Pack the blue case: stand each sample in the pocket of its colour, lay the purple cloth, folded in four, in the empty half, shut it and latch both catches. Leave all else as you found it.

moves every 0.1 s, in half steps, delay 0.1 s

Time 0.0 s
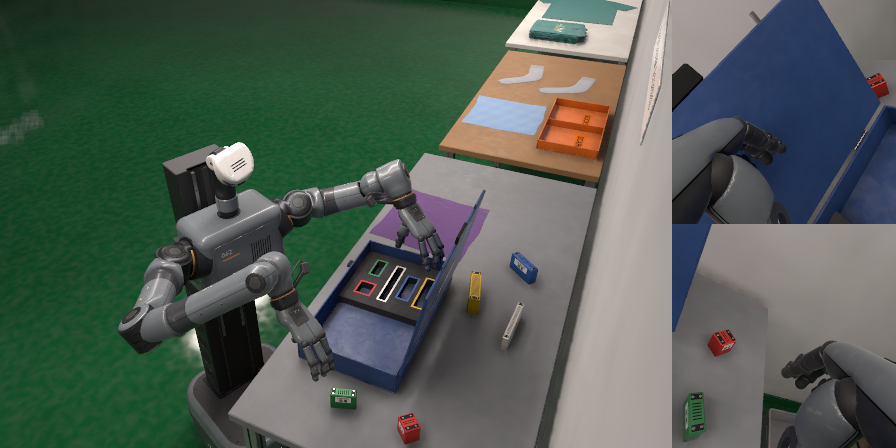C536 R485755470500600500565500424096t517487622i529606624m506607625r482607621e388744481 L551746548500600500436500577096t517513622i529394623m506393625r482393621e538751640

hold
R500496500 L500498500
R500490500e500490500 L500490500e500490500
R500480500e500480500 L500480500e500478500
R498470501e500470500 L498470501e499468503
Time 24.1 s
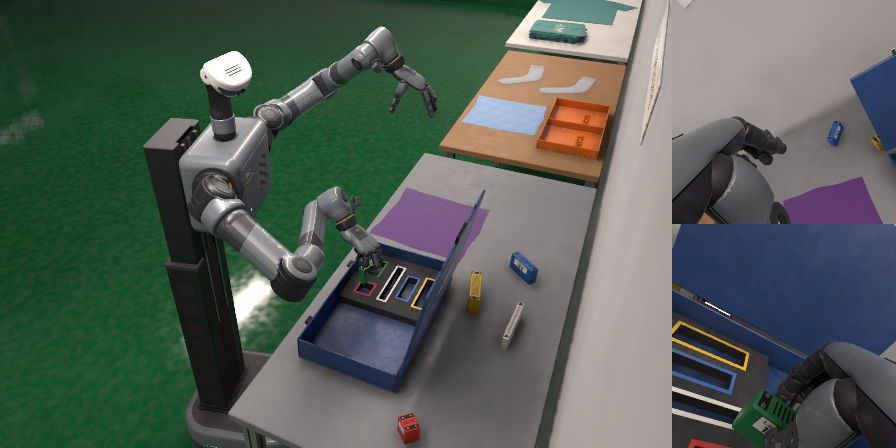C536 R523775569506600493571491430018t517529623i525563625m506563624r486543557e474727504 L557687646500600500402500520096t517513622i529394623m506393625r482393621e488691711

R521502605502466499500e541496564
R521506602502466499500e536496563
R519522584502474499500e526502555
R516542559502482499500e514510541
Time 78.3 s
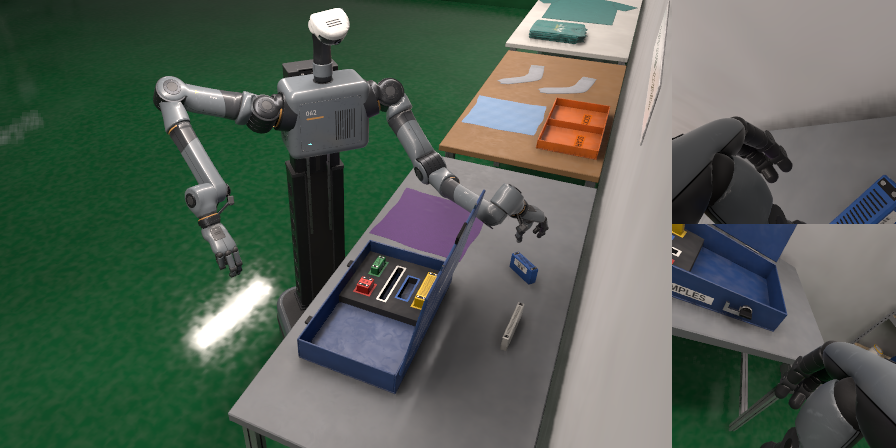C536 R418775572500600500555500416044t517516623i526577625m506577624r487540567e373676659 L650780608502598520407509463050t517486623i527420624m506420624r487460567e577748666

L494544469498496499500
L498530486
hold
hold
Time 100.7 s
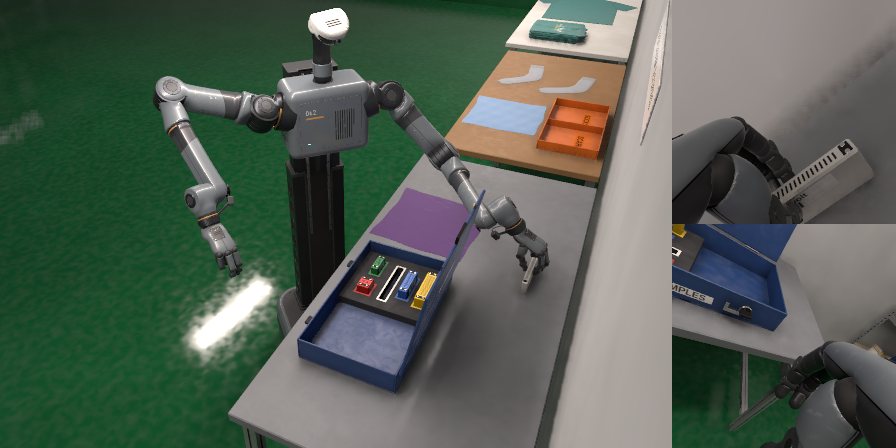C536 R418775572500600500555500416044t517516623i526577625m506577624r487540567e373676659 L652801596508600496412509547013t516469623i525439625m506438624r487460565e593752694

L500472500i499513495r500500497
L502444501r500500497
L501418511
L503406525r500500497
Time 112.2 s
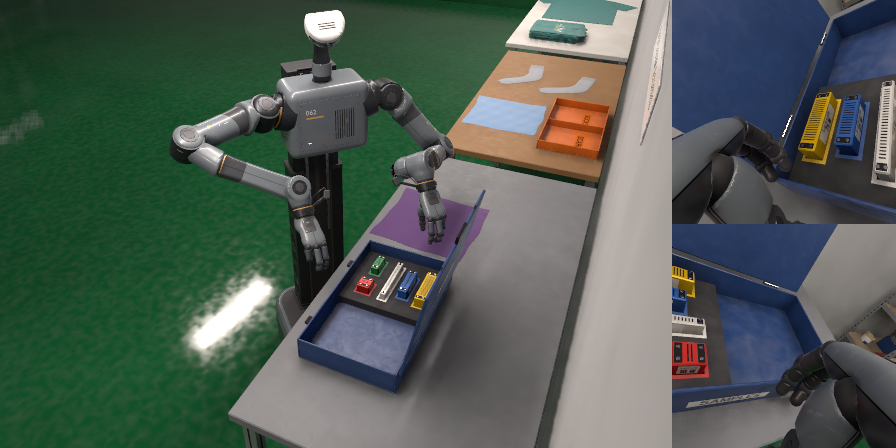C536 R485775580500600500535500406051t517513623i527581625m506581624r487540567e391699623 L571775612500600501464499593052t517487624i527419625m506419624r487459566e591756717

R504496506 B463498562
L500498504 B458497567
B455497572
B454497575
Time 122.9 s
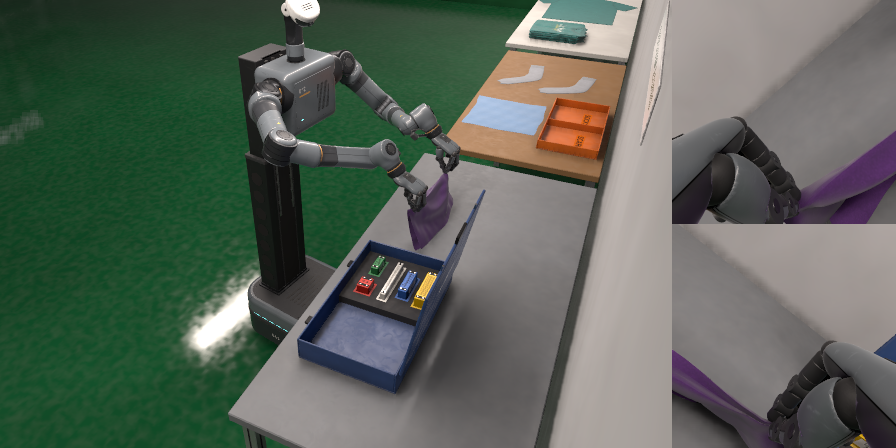C536 R562776646506600496587493450000t516537623i524549624m506547623r486543556e455707629 L598776709506600497413507550000t516462623i523455623m506453624r486457556e548756806

R451542527 L452542529
R454552525499500498500 L455552527499500496500
R455564527498500497500 L455564527499500496500
R458576524499500496500e479546509 L457576525498500497500
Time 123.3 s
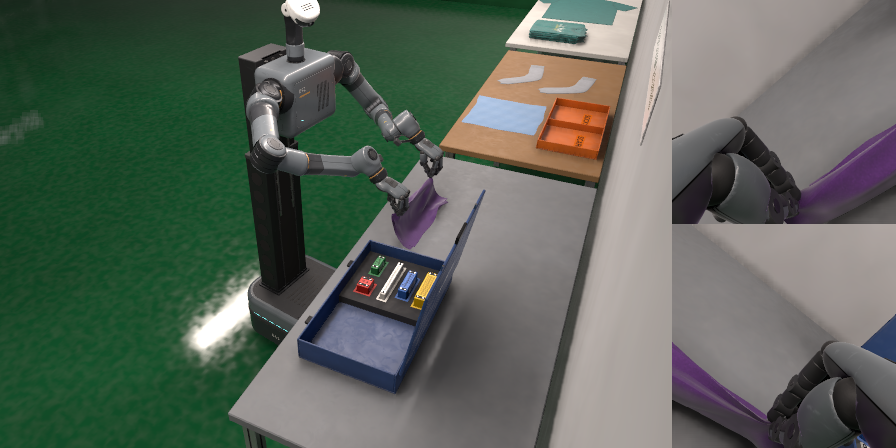C536 R551786653509599494586489451000t516537623i524549624m506547623r486543556e447713628 L586785716510599495414511549000t516462623i523455623m506453624r486457556e538760816

R465580519499500496500e486544511 L466580521498500497500
R475570514e493538510 L475570514
R484554509499500498500t506537481i498480490 L483556510t506464481i499516491m500516489
R494530505t504527487i499488494m500493494r500499502 L492532506t504474488i499508496m500508493r500501502
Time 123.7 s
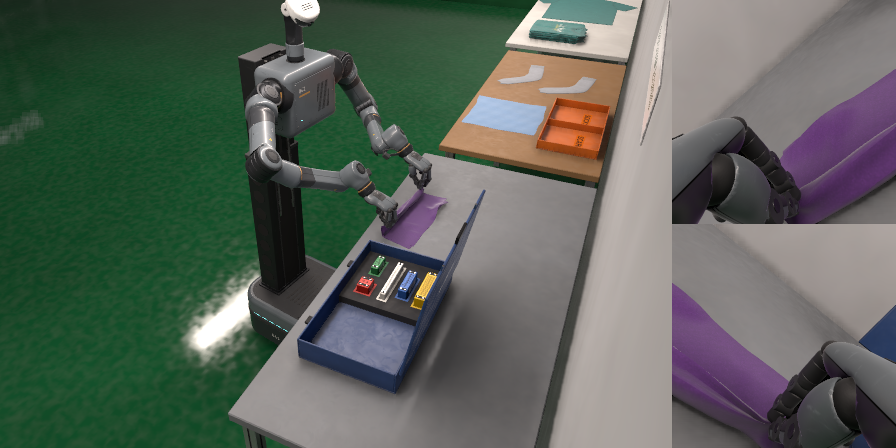C536 R543801657512599493586486451000t516537623i524549624m506547623r486543556e444723630 L578801720512599493414514549000t516462623i523455623m506453624r486457556e528762823

Rt502507497i500505500m500507500r500499505 Lt502495497i501491501m500493498r500501505
Rt501492500i501515501m500517501r500498509 Lt501510500i502481502m500483500r500504507
Rt501489501i502517500m500518502r500499508 Lt501513501i502481501m500482501r500502507
R499500498t500486501i501515499m500514501 Lt500514502i501485501m500485502r500500506
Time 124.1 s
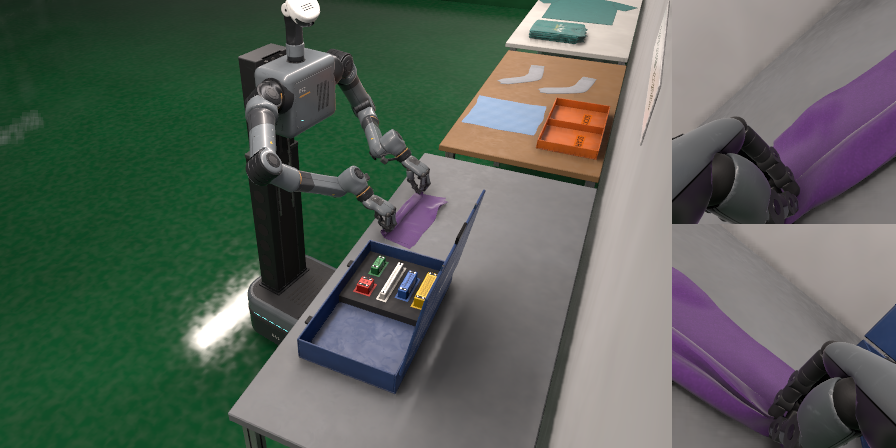C536 R542805658512599493586486451000t517539622i524554625m506554623r487541561e443725631 L577805721512599493414514549000t517461622i524447624m506446623r487459561e526763823

Rt500494501i501506500m500505501 Lt500506501i501494500m500494501
Ri500501500 Li500499500m500499500
R498496501t500498500i500502500m500502500 L500496500t500501500i500499500m500499500
R497476502502500503500t500492500i501507500m500508500 L498476501501502502500t500507500i501494500m500494500
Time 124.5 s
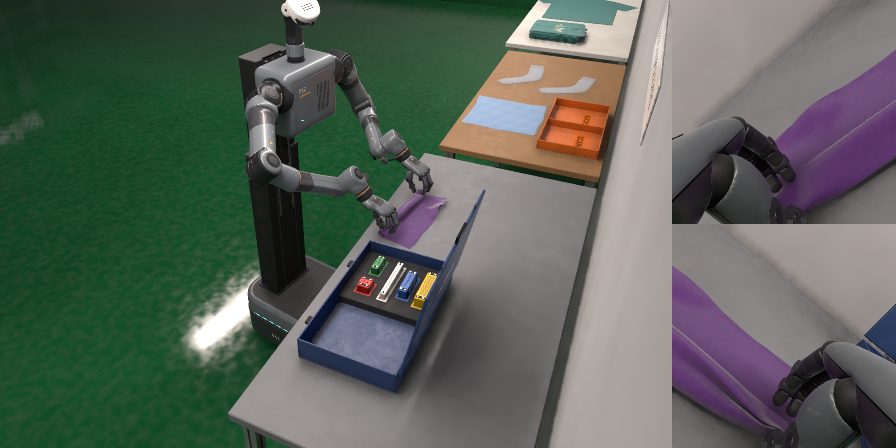C536 R542805658512599493586486451024t517527624i525567625m506567625r487541566e443725631 L577805721512599493414514549024t517473624i525433625m506432625r487459566e526763823

R496456505502496506500t500490500i501510500m500510500 L497456500504504505500t500510500i501490500m500490500
R500452513502486506500 L500452490505514506500m500492500e536484498
R505458519502476506500 L505458476504524505500e548478494
R508474524502468506500i500501500 L509474466504532505500
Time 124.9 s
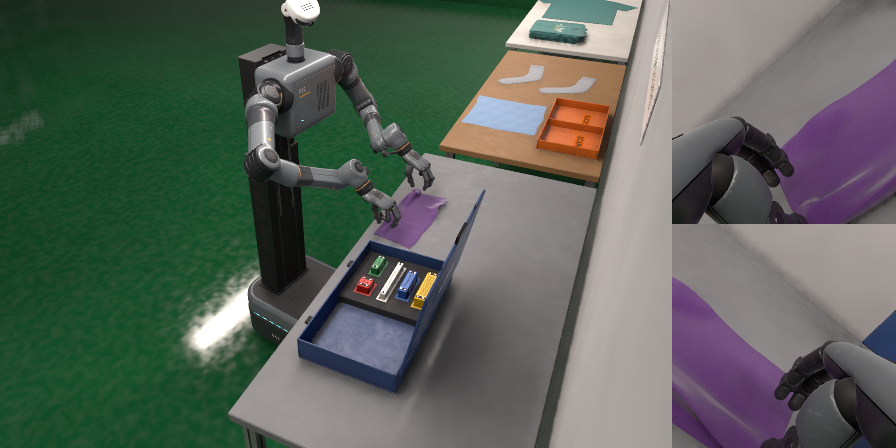C536 R541798659509599495588489455041t517518624i526576625m506576625r487541566e442720629 L577798720509599495416510554041t517481624i526424625m506424625r487459567e530761823

R511490527501464504500 L511490462504534502500
R511498527500464503500 L511498462503536500500
R511500527498464501500e516482498 L511500462501536502500
R511502527498464501500e520476497 L513502460501536502500
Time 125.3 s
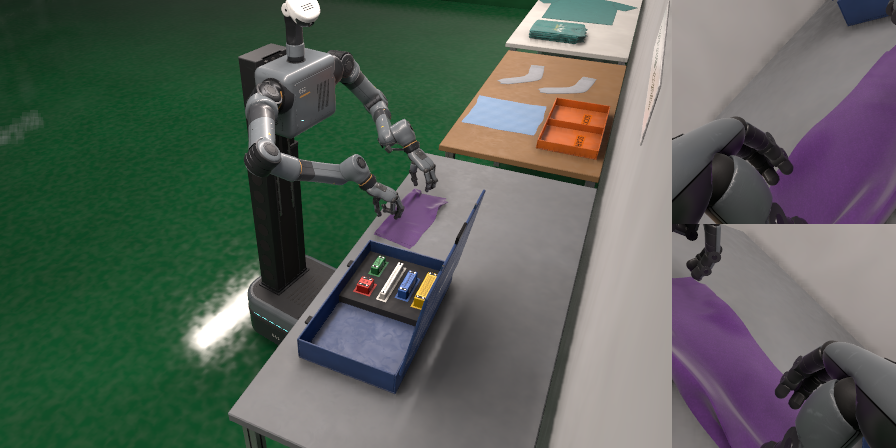C536 R543795664507600497597493475044t517517624i526577625m506577625r487541566e444715628 L579795713506600496430508571043t517483624i526423625m506423625r487459567e540756820

R511502527500464503500e522480499 L513502460501536502500
R512502526501464502500 L511502462503536500500
R512502526501464502500 L510502460503536500500
R512502526500464503500 L508502461501536502500
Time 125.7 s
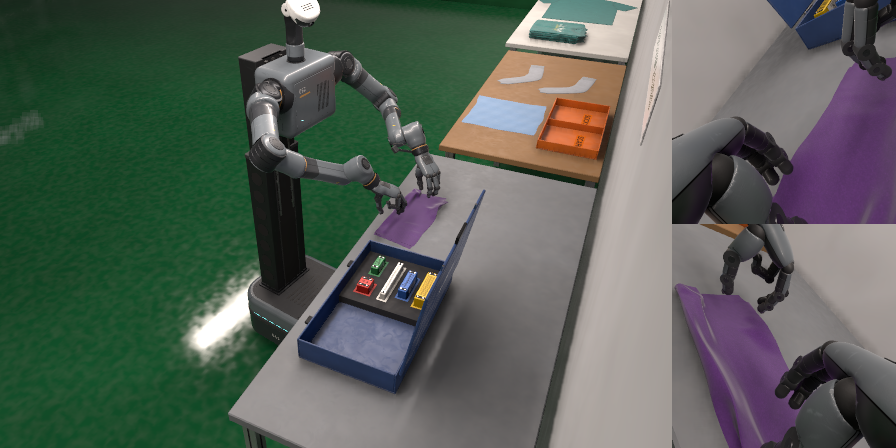C536 R546795671506600498600494506044t517517624i526577625m506577625r487541566e448711628 L582795704504600496455505589043t517483624i526423625m506423625r487459567e549751815

R513500528500464503500 L509500463501536502500
R513502528500462503500 L508500464501536502500
R513502528500462503500 L508500464501536502500
R514502525500464503500 L503502465501536502500
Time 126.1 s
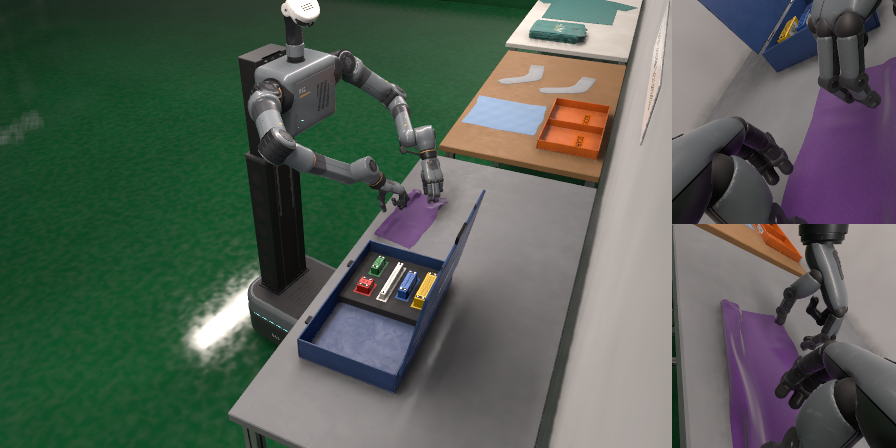C536 R548796677504600499594496534044t517517624i526577625m506577625r487541566e457705629 L583796695503600497481504598043t517483624i526423625m506423625r487459567e558746808

R514502525501466502500 L502502466503536500500
R514502525501464502500 L500500467503536500500
R515502524500464503500 L497500467501536502500
R517502522498464504500 L496502468501536502500
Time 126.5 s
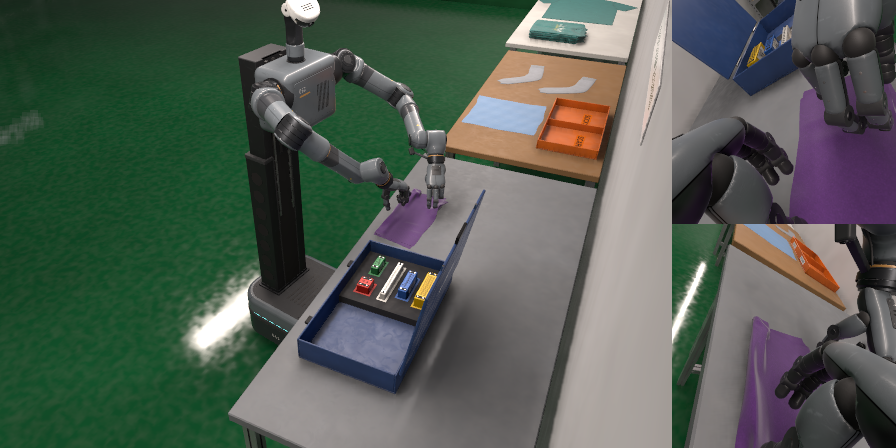C536 R552796683503600501581497558044t517517624i526577625m506577625r487541566e470694634 L584796688501600498508502600043t517483624i526423625m506423625r487459567e563741798

R519502521500466503500 L495502471503536500500
R519502521498466501500 L495502474503536500500
R516502521498466501500 L494500472503534500500
R512500516500472503500 L493500475500528500500
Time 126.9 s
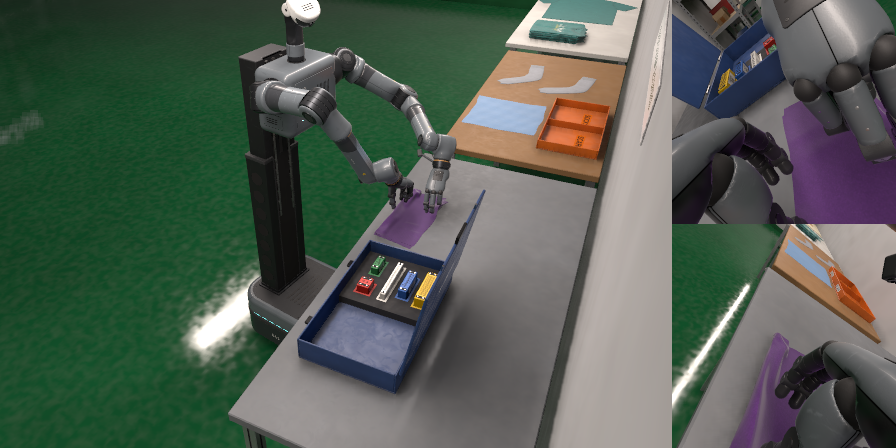C536 R556797688501600500563499578044t517517624i526577625m506577625r487541566e488681648 L583797681500600499535500594043t517483624i526423625m506423625r487459567e566738787

R510500513500480503500 L494500482500520500500
L497500492500510500500
R502500503500496500500 L500498497500504500500
hold
